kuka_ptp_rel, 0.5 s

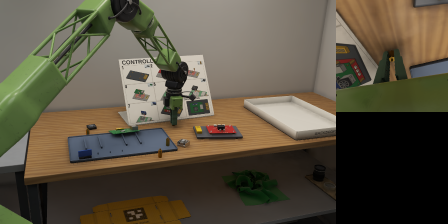R joints 0 52 83 0 46 -137, 992 -1 824, 0 0 -100, -67 -74 0, 13. Torso joints 580. Base. Camera -244 -797 1402, 78 52 -33, 56 -83 2

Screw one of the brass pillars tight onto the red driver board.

PTP_REL {A1 0.36, A2 -1.05, A3 -0.99, A4 0.03, A5 2.05, A6 -0.89}
GRIP(7.1)
